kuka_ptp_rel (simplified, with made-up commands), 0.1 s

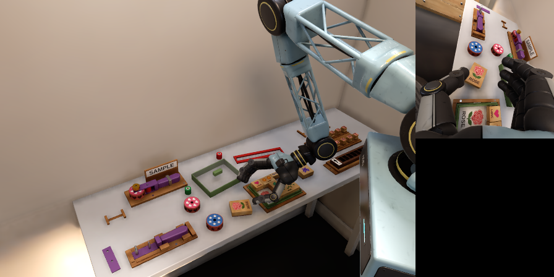R joints 40 75 -19 124 -75 -78 49, 448 -234 107, 71 44 -56, 68 -63 37, 67, tips 0 -47 176, 30 44 178, 0 44 178, -30 44 178. Torso joints 778. Base. Camera 302 582 915, 29 -76 -59, -94 -35 0

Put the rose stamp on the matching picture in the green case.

PTP_REL {A1 -0.23, A2 0.79, A3 0.97, A4 0.09, A5 2.20, A6 -0.05, A7 -0.37}
GRIP(67.9)
